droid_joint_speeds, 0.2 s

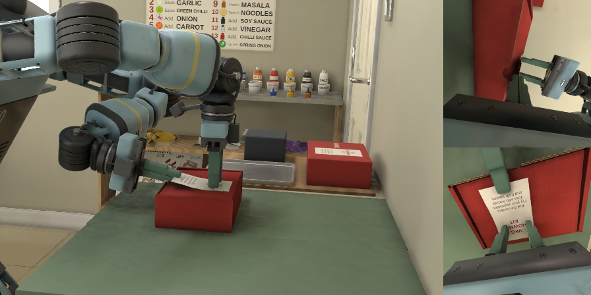R joints 133 10 -111 75 107 -76 60, 571 -36 879, 0 0 -100, -2 100 0, 36. L joints 109 1 -112 114 1 -113 23, 489 -40 880, 98 1 -21, 21 0 98, 0. Torso joints 359. Base. Camera 734 -1217 1192, -13 97 -20, 99 14 4

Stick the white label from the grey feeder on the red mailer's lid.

[-0.03, 0.00, -0.01, -0.01, -0.02, 0.02, 0.00, 0.67, 0.00, 0.00, 0.00, -0.01, 0.00, 0.01, 0.00, 1.00, 0.000, 0.000, 0.000, 0.00]
